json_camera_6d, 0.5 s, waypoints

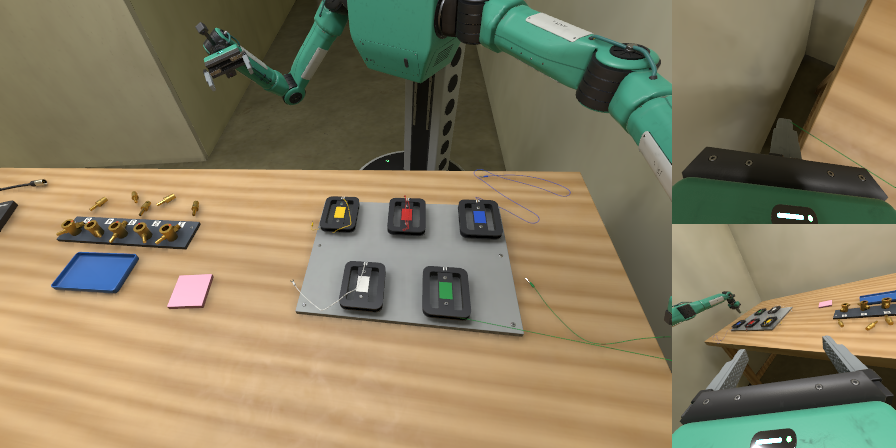R -308 -429 989, 37 76 -54, -90 43 -2, 110. L 539 196 483, 29 85 44, -96 25 15, 0. Camera 586, -13 -66 -74
{"right": {"position": [-0.308, -0.429, 0.989], "rotation": [-0.213, -0.496, -0.842, -0.904, 0.426, -0.022], "gripper": 0.110}, "left": {"position": [0.539, 0.196, 0.483], "rotation": [-0.017, 0.467, -0.884, -0.956, 0.252, 0.152], "gripper": 0.000}}

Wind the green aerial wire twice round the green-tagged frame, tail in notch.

{"right": {"position": [-0.308, -0.429, 0.989], "rotation": [-0.213, -0.496, -0.842, -0.904, 0.427, -0.022], "gripper": 0.110}, "left": {"position": [0.558, 0.137, 0.529], "rotation": [0.004, 0.716, -0.698, -0.920, 0.276, 0.279], "gripper": 0.000}}
